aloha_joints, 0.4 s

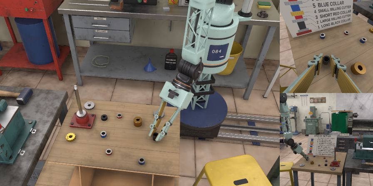R joints 33 53 122 -160 36 -3, 690 -519 36, 40 -51 -77, -78 -62 0, 27. Torso joints 179. Base. Camera 1429 -724 994, -73 13 -68, 17 99 0
[0.585, 0.928, 2.134, -2.789, 0.624, -0.047, 0.15, 0.179, 0.000, 0.000, 0.000]

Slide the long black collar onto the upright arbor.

[0.595, 0.859, 2.130, -2.594, 0.611, -0.183, 0.00, 0.179, 0.000, 0.000, 0.000]
